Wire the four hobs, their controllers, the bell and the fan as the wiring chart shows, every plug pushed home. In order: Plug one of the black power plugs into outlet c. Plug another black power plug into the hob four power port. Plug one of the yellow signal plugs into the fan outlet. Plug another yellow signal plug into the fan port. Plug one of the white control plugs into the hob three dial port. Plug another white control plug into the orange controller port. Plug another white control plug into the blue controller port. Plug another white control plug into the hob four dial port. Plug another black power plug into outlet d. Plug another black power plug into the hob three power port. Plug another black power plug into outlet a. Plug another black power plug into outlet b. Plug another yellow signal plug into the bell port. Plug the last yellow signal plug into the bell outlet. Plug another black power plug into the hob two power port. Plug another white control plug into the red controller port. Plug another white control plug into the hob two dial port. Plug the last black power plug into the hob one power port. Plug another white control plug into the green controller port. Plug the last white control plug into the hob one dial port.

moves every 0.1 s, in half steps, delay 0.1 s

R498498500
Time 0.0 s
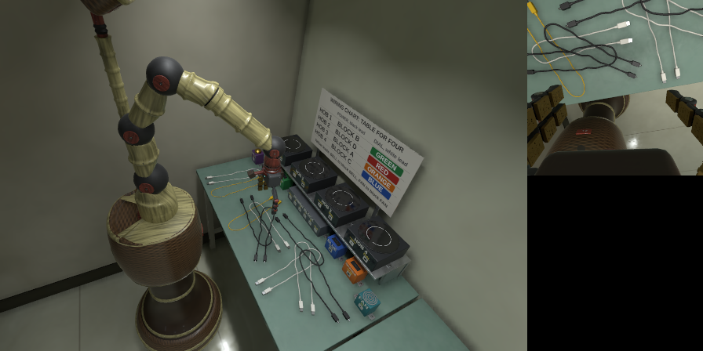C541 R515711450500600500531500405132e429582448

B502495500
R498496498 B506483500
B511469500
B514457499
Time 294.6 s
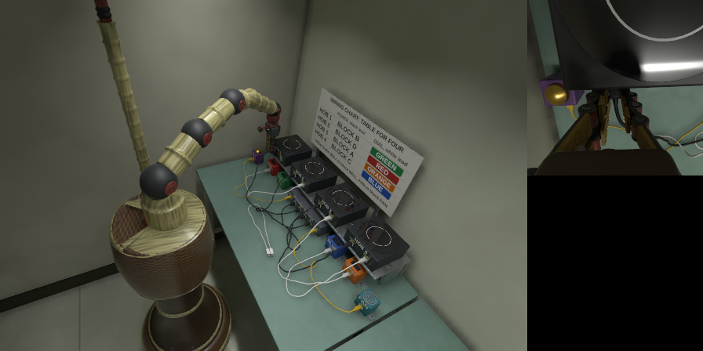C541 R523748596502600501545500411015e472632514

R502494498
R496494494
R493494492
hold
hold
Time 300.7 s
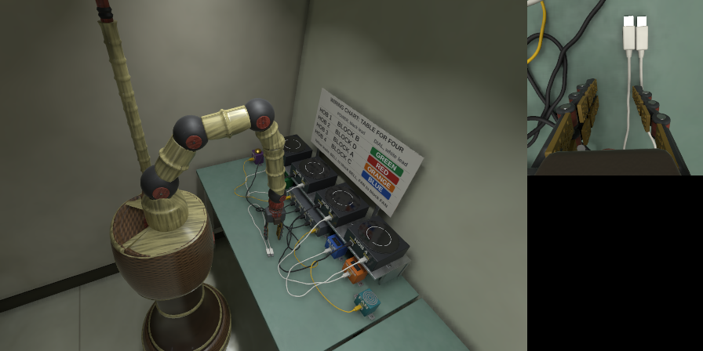C541 R526784460501600495403499478050e499614454

R489510493
R479502487
R469502480
R466502474
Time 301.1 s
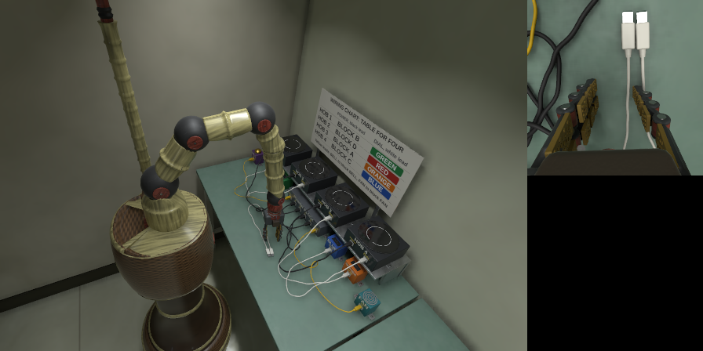C541 R525786459502600496403501477050e499615453

R474500470
R486500467
R502502468498500500500
R516502467
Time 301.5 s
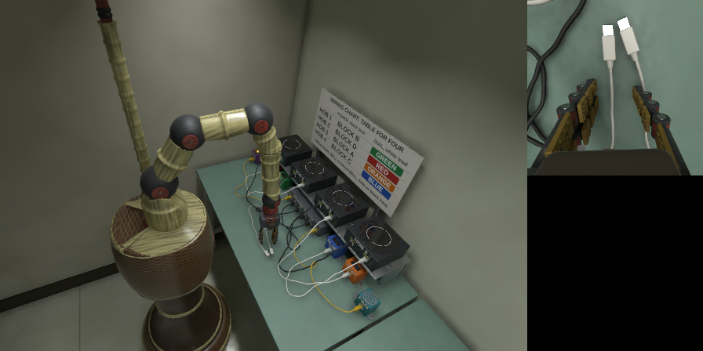C541 R520786455501600496403500477050e498614450

R524502464
R521502462
R513500461
R507500461
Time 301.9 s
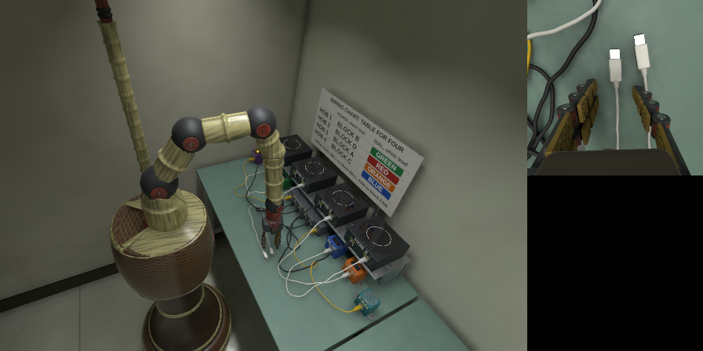C541 R524786447501600496403500477050e501614443

R504500474
hold
hold
hold
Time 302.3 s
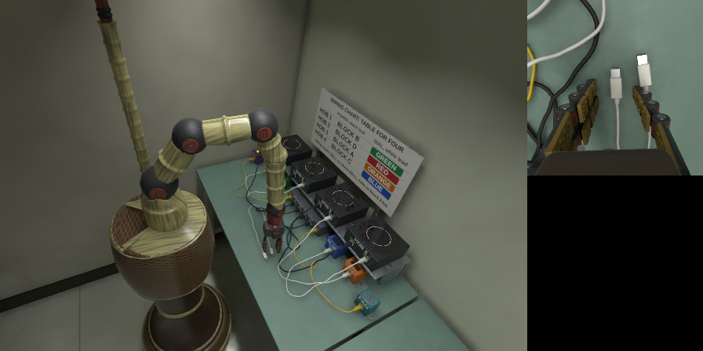C541 R525786443501600496403500478050e501614441

R502500498498500500490
R500500498498500500490
R500500498500500500490
hold
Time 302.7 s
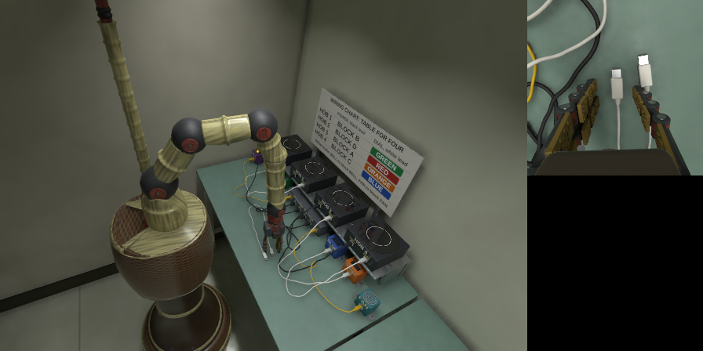C541 R525786443501600495403500477050e501615441

R498502498498500500460
R496502500498500500460
hold
R496502498
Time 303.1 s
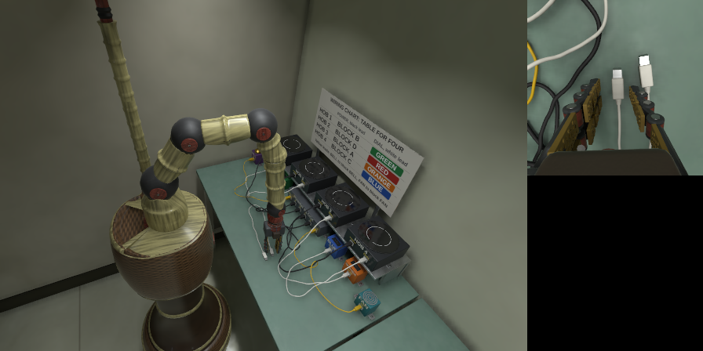C541 R525786443502600495403501478039e501614441

R496502498
hold
hold
hold
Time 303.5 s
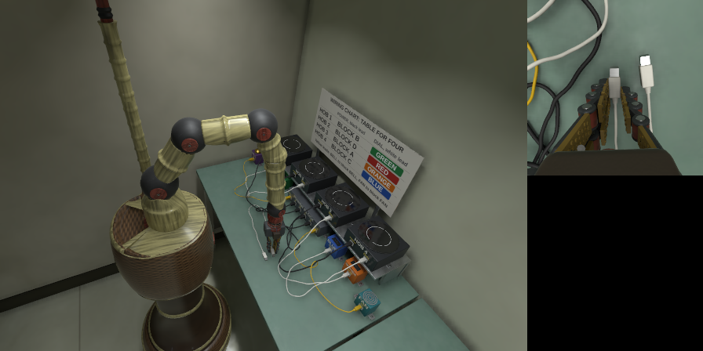C541 R526786443502600495403501478015e501615441

hold
hold
R496488500
R496470500
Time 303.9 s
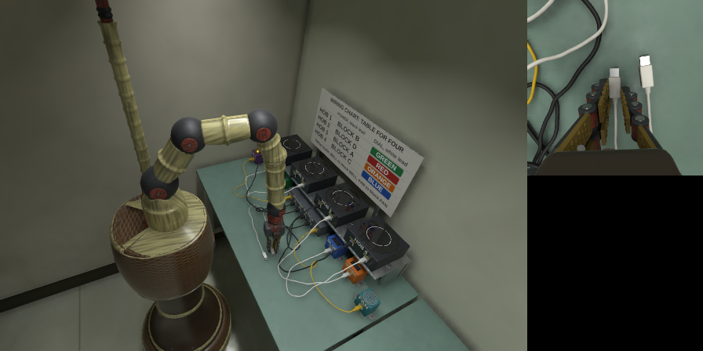C541 R525786443502600495403501477015e500615441

R494440504
R485412509
R473392516
R462382525
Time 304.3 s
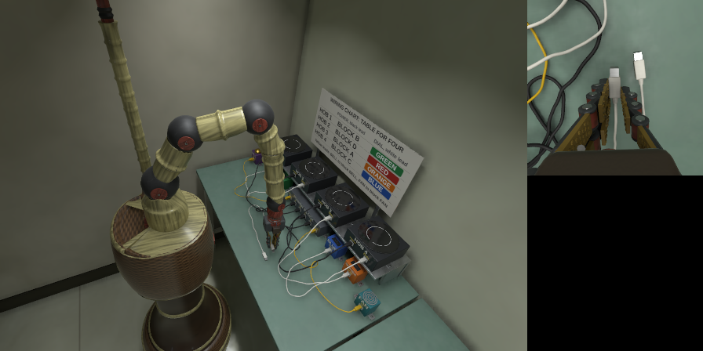C541 R523772444502600495403501477015e491599441

R454380533500498502500
R448382538500494502500
R449384540500486504500
R450384538500476504500
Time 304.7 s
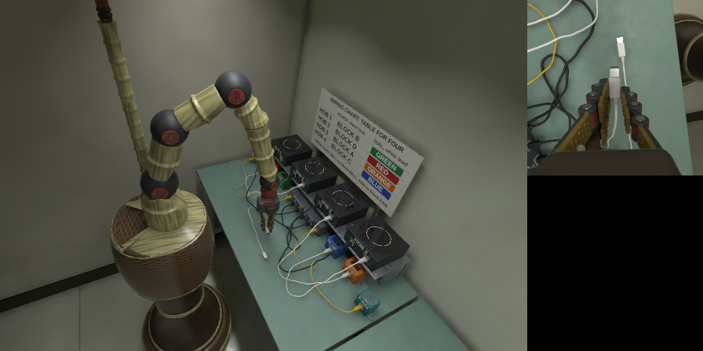C541 R515750450503600495403502476015e476584442

R454382533500464504500
R460382527502452504500
R471382520502440504500
R483384509500432504500
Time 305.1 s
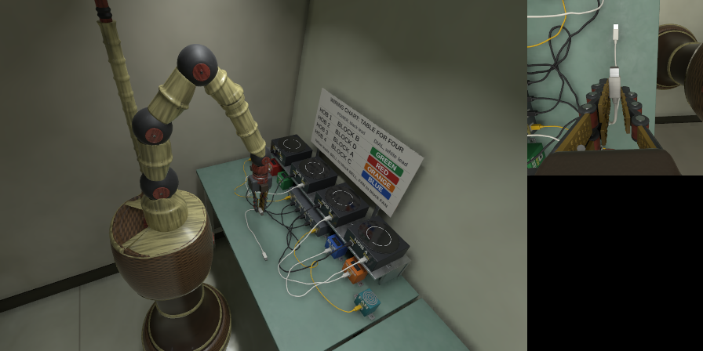C541 R506726458504600496412501452015e451568439

R494386502500426504500
R500388500500420504500
R500390500500418502500
R500394498500416502500
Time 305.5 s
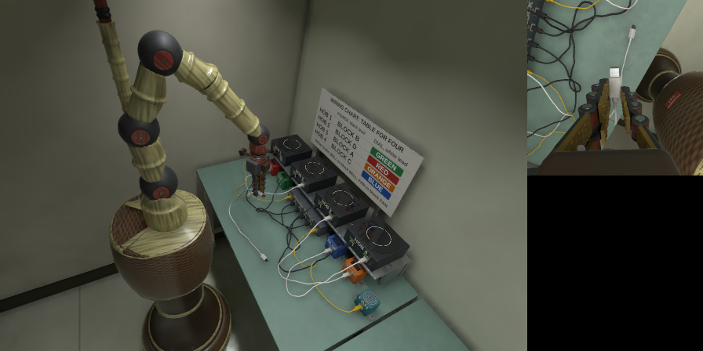C541 R503700459504600499455500410015e427560429

R500396498498414502500
R500396498498414502500
R500396498498414502500
R500398496498414504500
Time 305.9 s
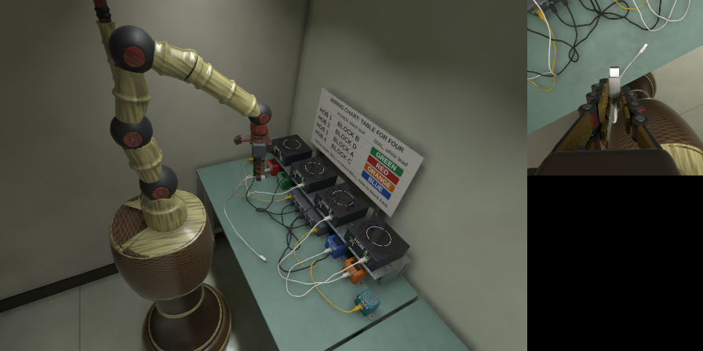C541 R503681460504600500508500400015e417558426

R500396496498414504500
R500396498498414502500
R500394498498416502500
R498392498498418502500
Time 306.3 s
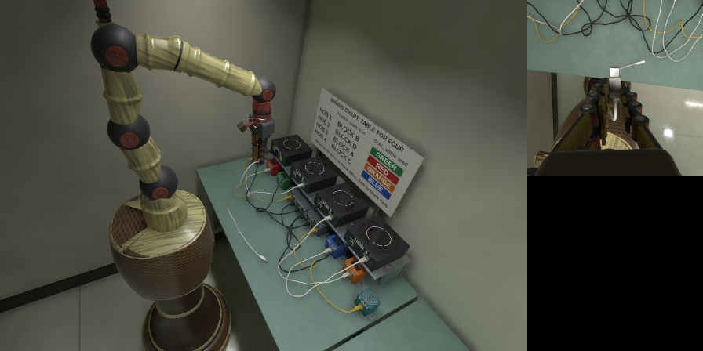C541 R503657460501600501571500429015e408557422

R500390496498424502500
R500394496498430500500
R500402496498440500500
R500412498500450500500
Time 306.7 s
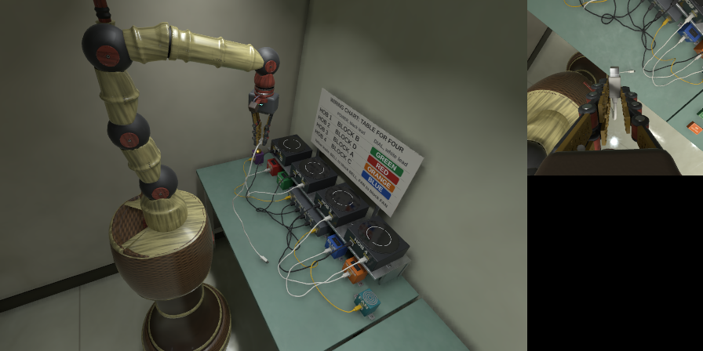C541 R503635460501600501597499475015e406557421

R500420498500460502500
R500424498500468500500
R500428496498474500500
R498428496500478500500
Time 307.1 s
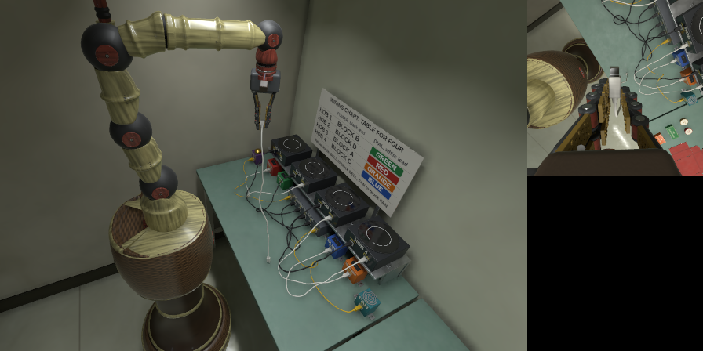C541 R504619460501600501600499503015e406557421

R498426496500484500500
R498422496500490498500
R498418496500494498500
R498410498502496498500
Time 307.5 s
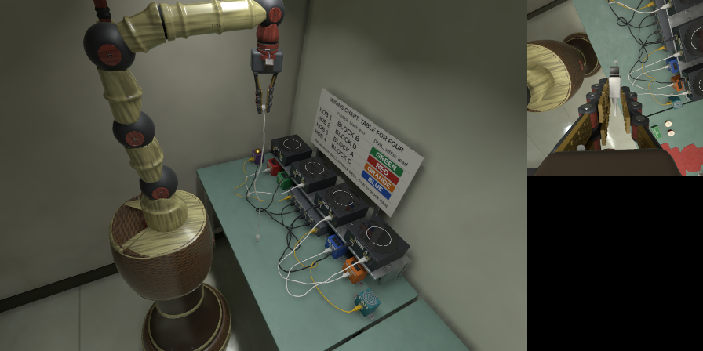C541 R504603460501600500599499514015e408556422

R498406496502498496500
R500412496502500494500
R498426496502500494500
R498446496502500496500
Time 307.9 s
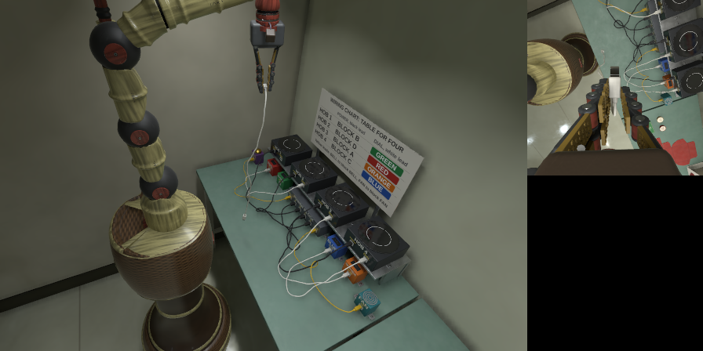C541 R504586460504600501599496515015e410556423

R500466496
hold
hold
R498498496
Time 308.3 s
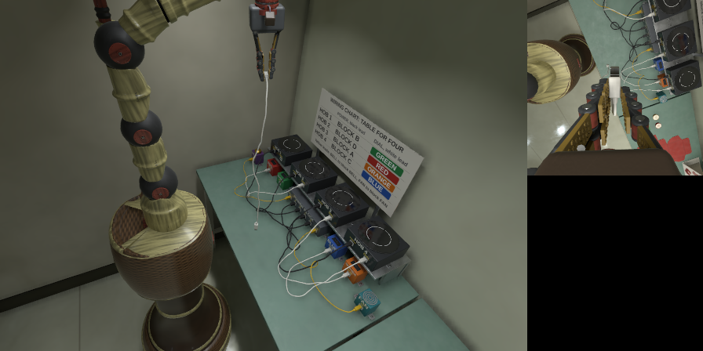C541 R504579460506600502599494515015e413556424

hold
hold
hold
hold
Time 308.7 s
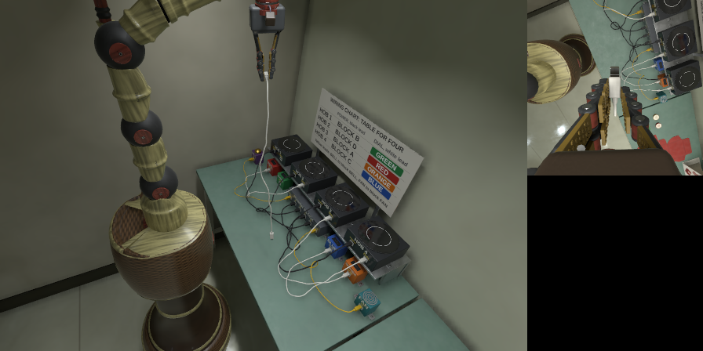C541 R504579460506600502599494515015e412556424

hold
hold
hold
hold
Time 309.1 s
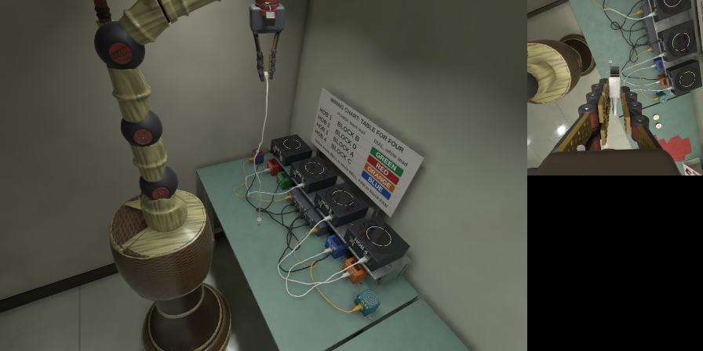C541 R504579460506600502599494515015e413556424

hold
hold
hold
hold
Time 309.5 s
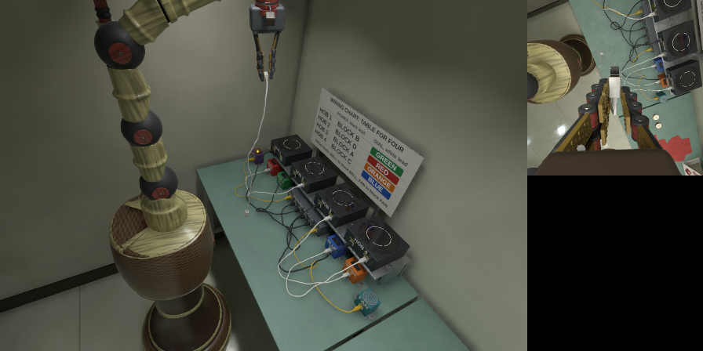C541 R504579460506600502599494515015e412556424

hold
hold
hold
hold
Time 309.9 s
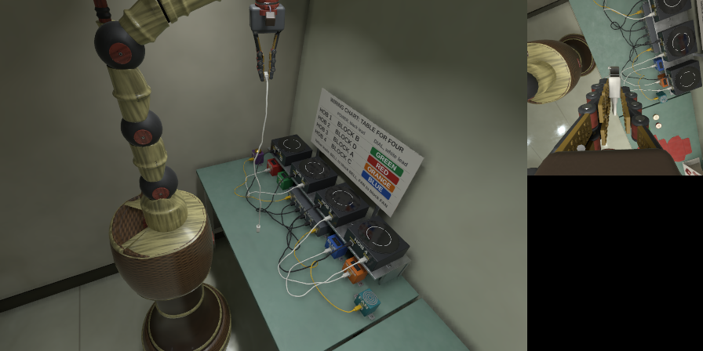C541 R504579460506600502599494515015e413556424

hold
hold
hold
hold
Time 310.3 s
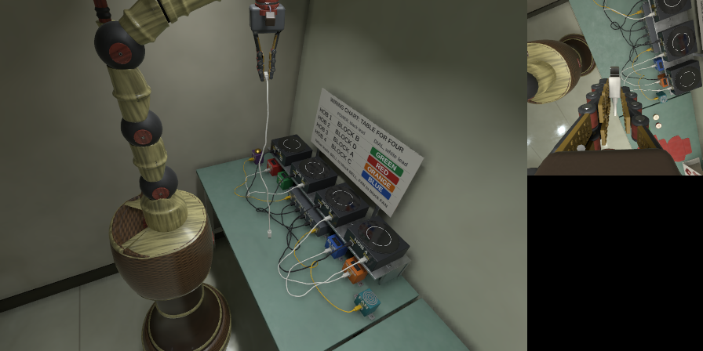C541 R504579460506600502599494515015e412556424

hold
hold
hold
hold
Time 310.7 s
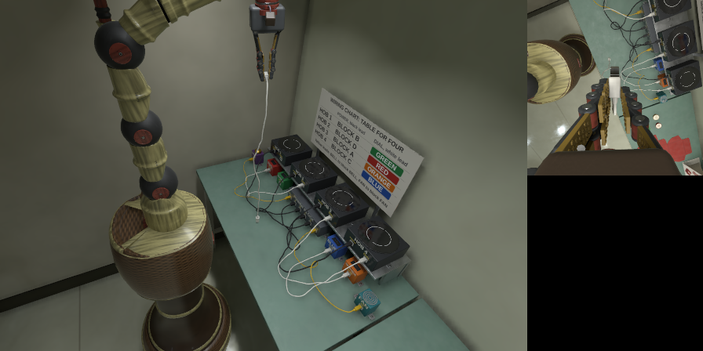C541 R504579460506600502599494515015e412556424

hold
hold
hold
hold
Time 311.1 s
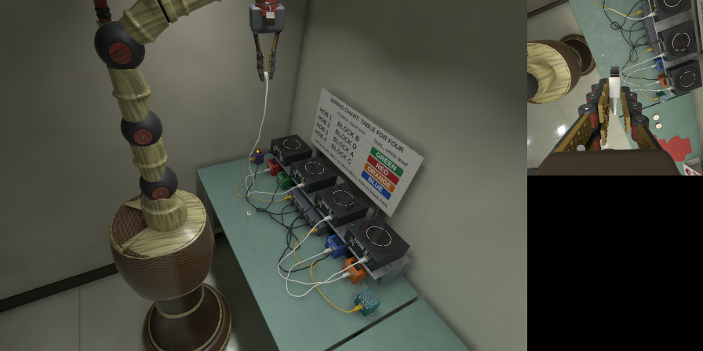C541 R504579460506600502599494515015e412556424

hold
hold
hold
hold
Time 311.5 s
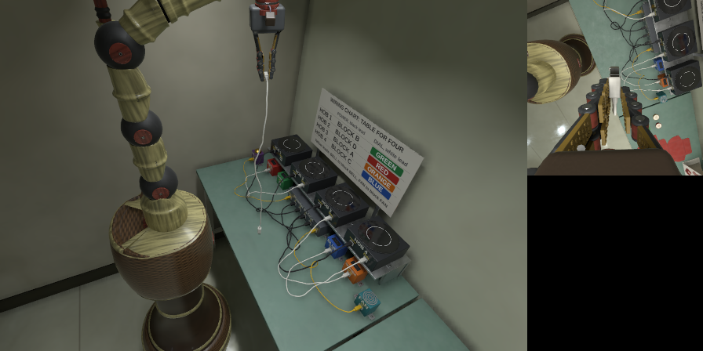C541 R504579460506600502599494515015e412556424

hold
hold
hold
hold
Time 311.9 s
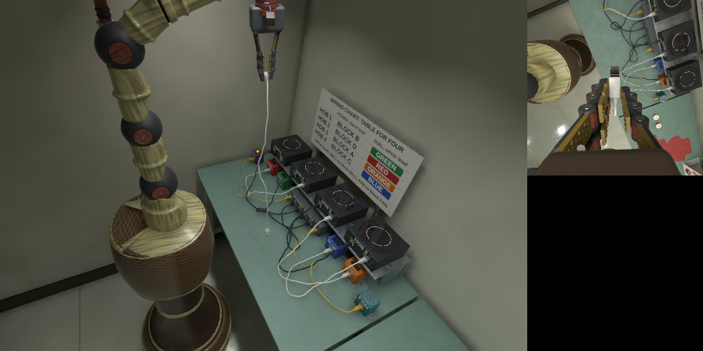C541 R504579460506600502599494515015e412556424

hold
hold
hold
hold
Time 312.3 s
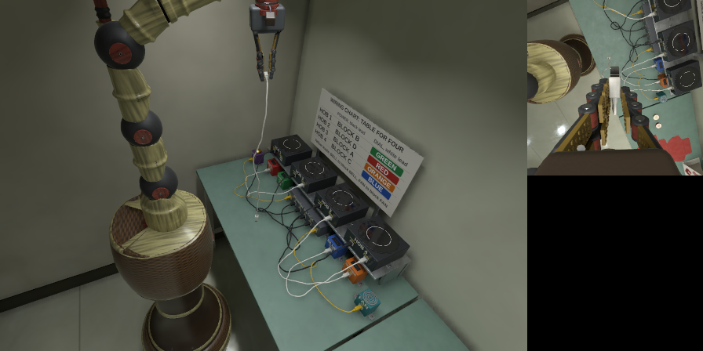C541 R504579460506600502599494515015e412556424

hold
hold
hold
hold
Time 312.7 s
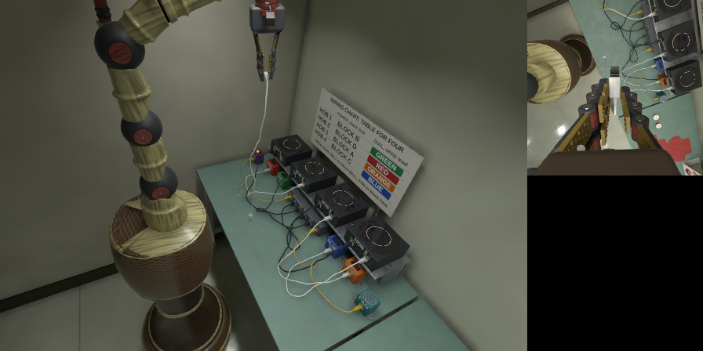C541 R504579460506600502599494515015e412556424

hold
hold
hold
hold
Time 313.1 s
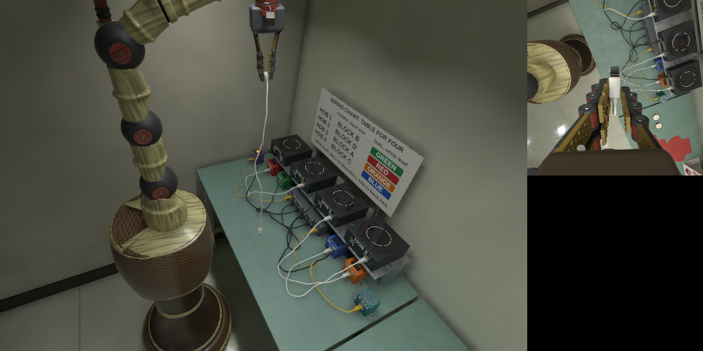C541 R504579460506600502599494515015e412556424

hold
hold
hold
hold
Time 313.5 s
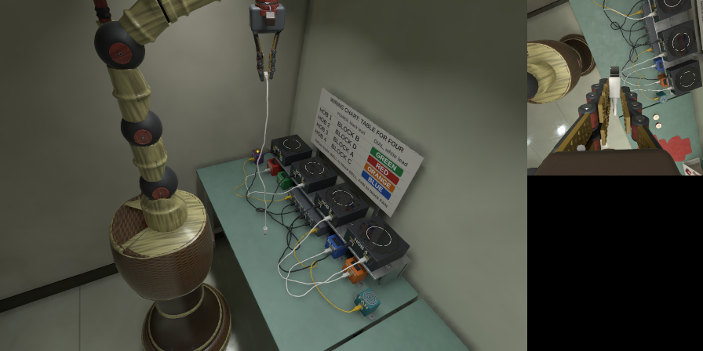C541 R504579460506600502599494515015e412556424

hold
hold
hold
hold
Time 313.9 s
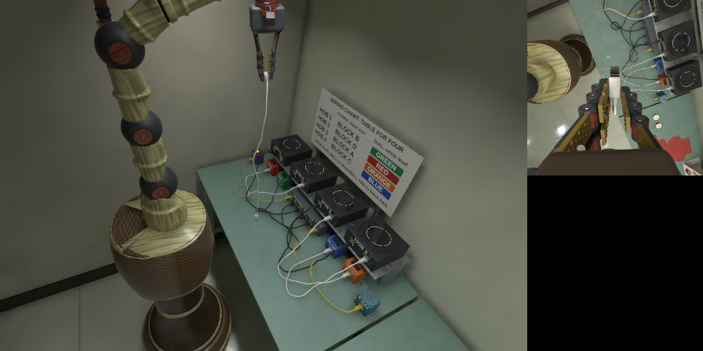C541 R504579460506600502599494515015e412556424

hold
hold
hold
hold
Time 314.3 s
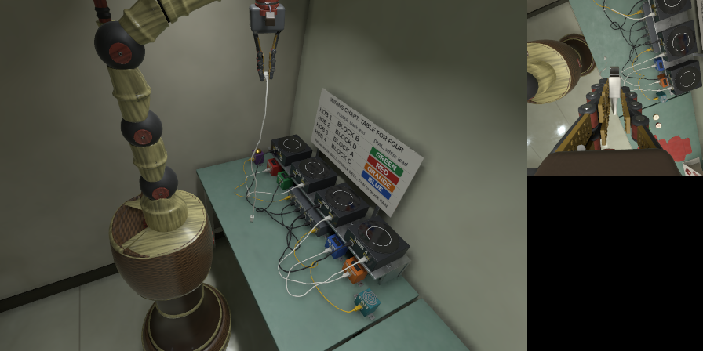C541 R504579460506600502599494515015e412556424

hold
hold
hold
hold
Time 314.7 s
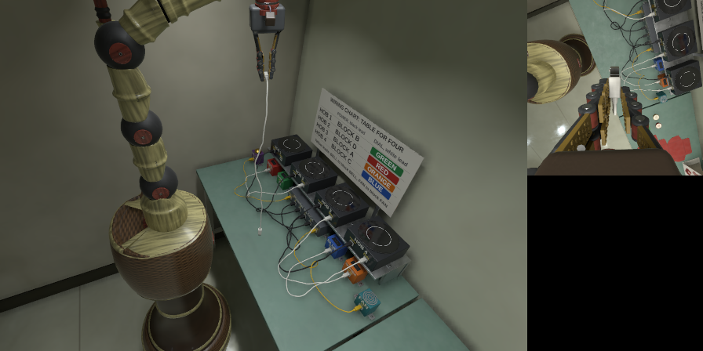C541 R504579460506600502599494515015e412556424

hold
R499498484500498500500
R500498472500494500500
R499496464500494500500
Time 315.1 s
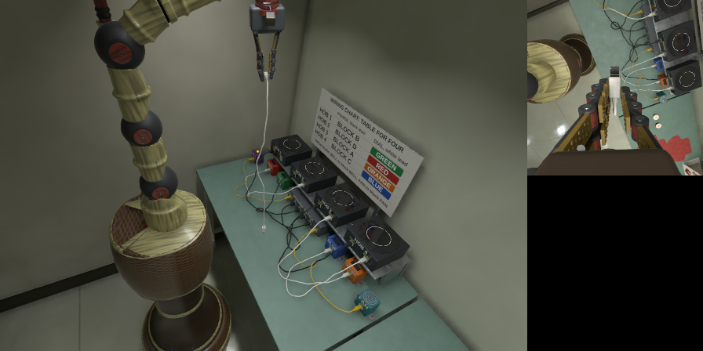C541 R504579458506600502599494516015e412556423

R499500462498494500500
R499526464496492500500
R500554472496492504500
R494566500
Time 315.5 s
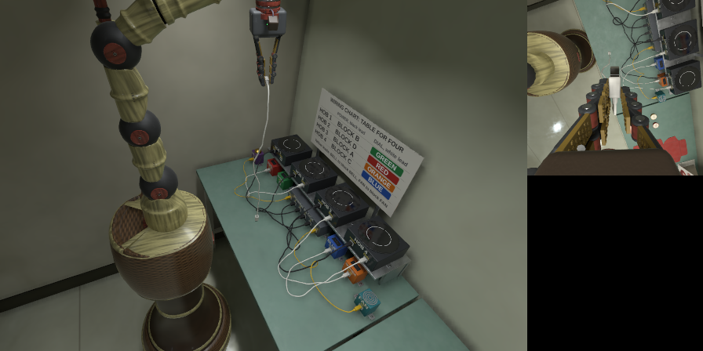C541 R504583451505600501598495522015e409556423

R488566527498498504500
R484566529498496502500
R483566519500494502500
R485566509500494502500
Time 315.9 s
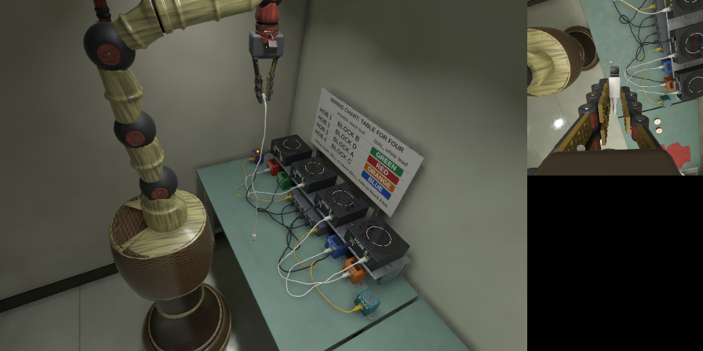C541 R503596455502600500597498524015e407556422

R486570505500494502500
R486576503500492502500
R485582509502492502500
R479586538
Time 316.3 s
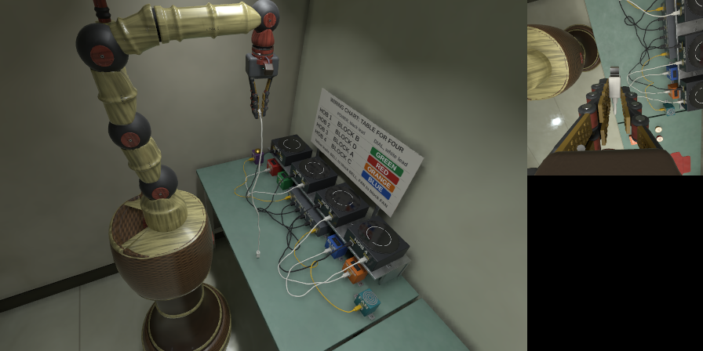C541 R500615458500600500596500529015e403557420

R471588568
R468590582500502500500
R468590582502504500500
R467590578502506500500
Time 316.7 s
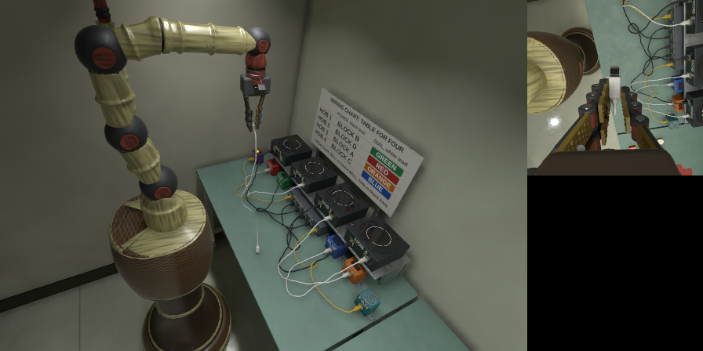C541 R495632470500600499595500530015e404557418

R469590576504506500500
R469592574504506500500
R467592574504508500500e542496533
R469590574504514500500e547496541
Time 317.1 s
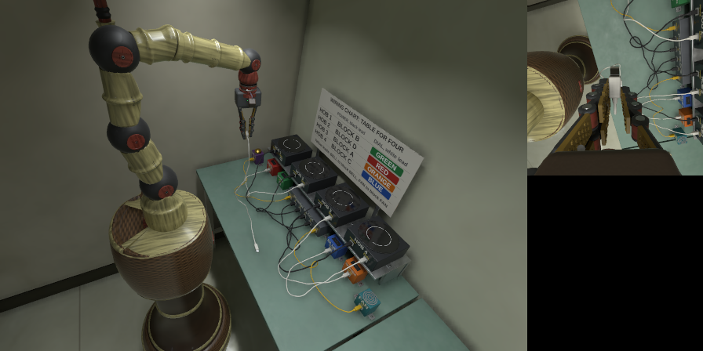C541 R488655489500600499597500525015e414557423

R471588574504520502500
R473588574504526502500
R475588572504532500500
R479586570504536500500
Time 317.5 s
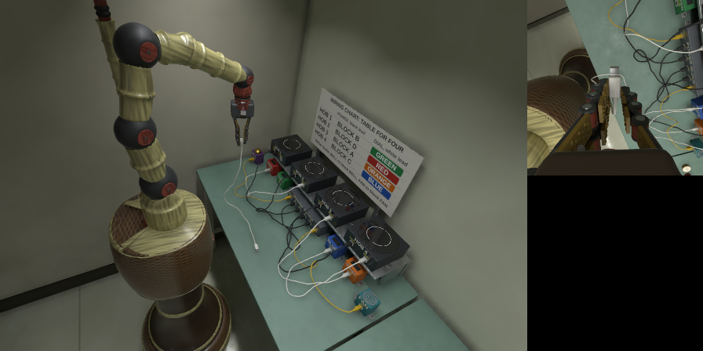C541 R482672503499600499599501512015e421558432

R481584570504540500500
R483584567504544500500
R485584567504546500500
R488584565506546500500
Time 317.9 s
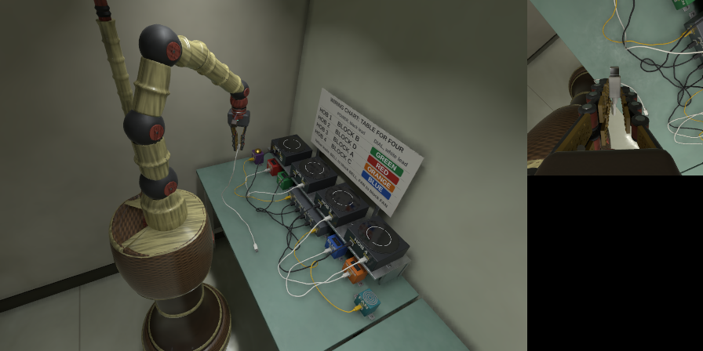C541 R478694520500600500598500480015e433563451

R490582565506546500500
R494582565504546498500
R501582566504546498500
R515584565504546500500
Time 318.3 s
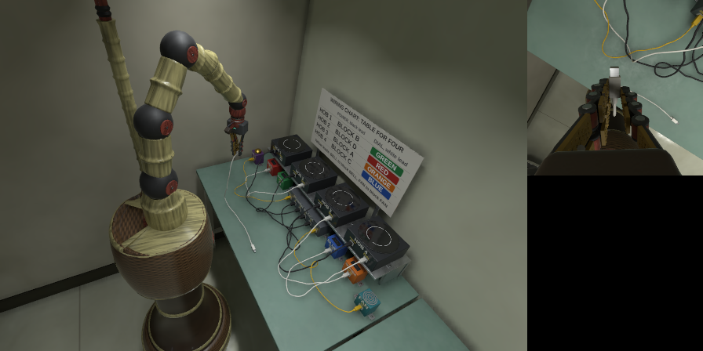C541 R476712534501600501586499449015e440572469

R526584560504544500500
R544586551504542498500
R557588540504540498500
R568590527504536498500
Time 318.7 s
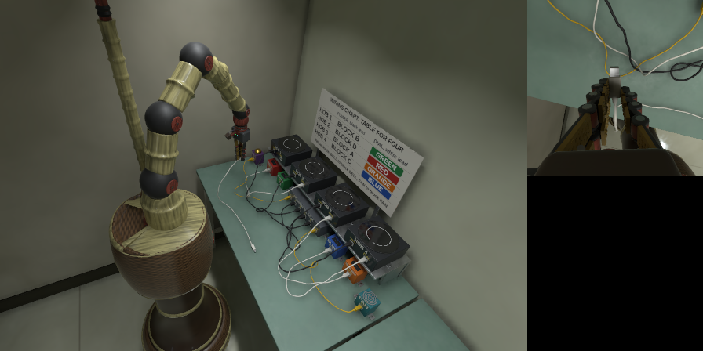C541 R482729546502600501568500427015e447582482

R573592517504532498500
R577594509502526496500
R577596505502520496500
R576598503502514498500
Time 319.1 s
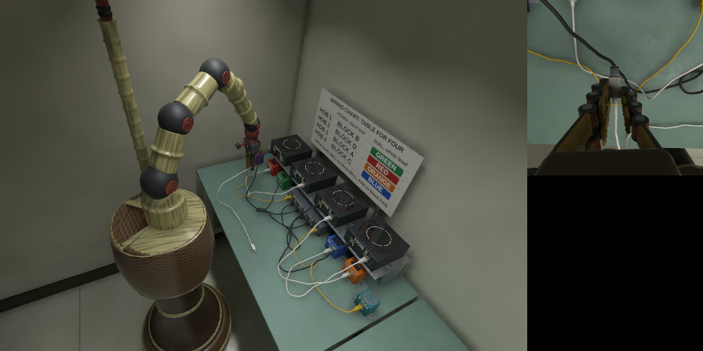C541 R496749550502600501550500413015e459598493

R576598503
R574594503
R573586505
R571562505
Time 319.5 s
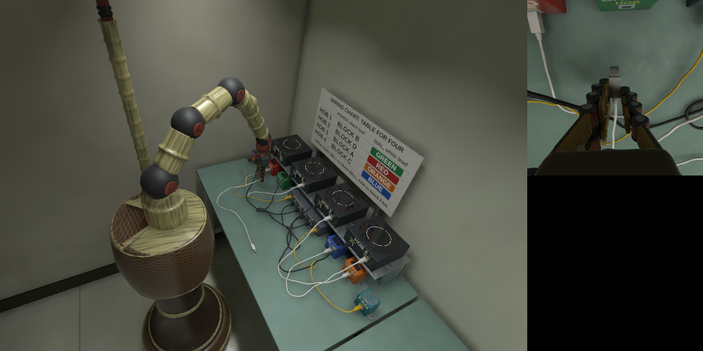C541 R514773552502600501544500410015e475621501

R567536507
R555512508
R539500507
R520494505
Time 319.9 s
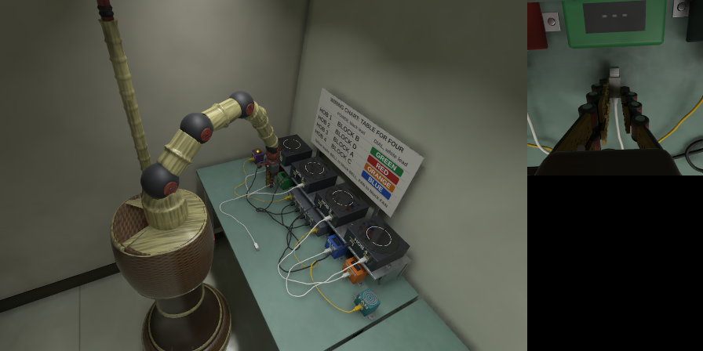C541 R526781554503600501544500410015e482630502

hold
hold
hold
hold
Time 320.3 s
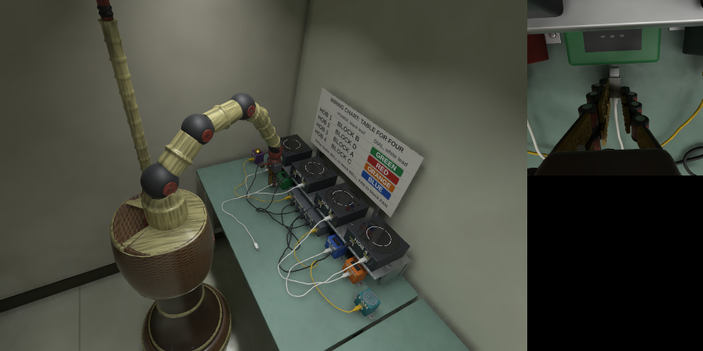C541 R528781554503600501544500410015e482630501

hold
R502498498
hold
R500496498
hold
